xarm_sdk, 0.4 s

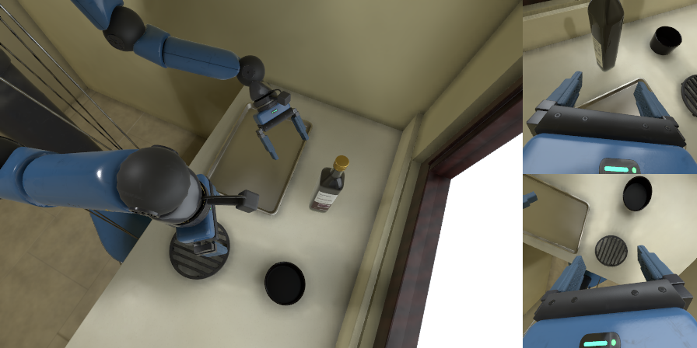R 626 -64 339, 9 11 -99, 60 -80 -4, 94. L 657 248 181, 69 -33 -65, -50 -86 -10, 94. Camera 766 -146 828, -19 39 -90, 90 44 0
right.set_servo_cartesian([626.4, -63.8, 338.8, -177.7, -8.0, 36.2])
right.set_gripper_position(850)
left.set_servo_cartesian([657.2, 247.5, 180.7, -171.5, -49.3, -36.6])
left.set_gripper_position(850)

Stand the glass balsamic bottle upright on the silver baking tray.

right.set_servo_cartesian([639.4, -60.1, 346.1, -177.7, -8.1, 36.2])
left.set_servo_cartesian([723.0, 227.5, 167.7, -178.7, -60.8, -20.4])
